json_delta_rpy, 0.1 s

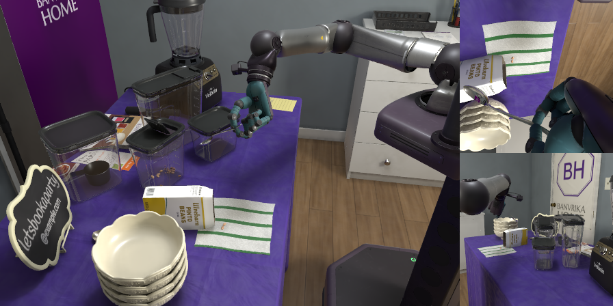R 264 538 251, -28 93 -25, -35 -34 -87, 0, tips 18 38 106, 19 50 107, 7 45 63, -10 43 55, -22 42 50. Camera -419 990 745, 70 -45 -56, -55 -83 -2

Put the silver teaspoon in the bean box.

{"arm": {"position": {"x": -19.8, "y": -7.2, "z": -9.0}, "rotation": {"roll": 1.1, "pitch": -2.3, "yaw": 3.5}}}
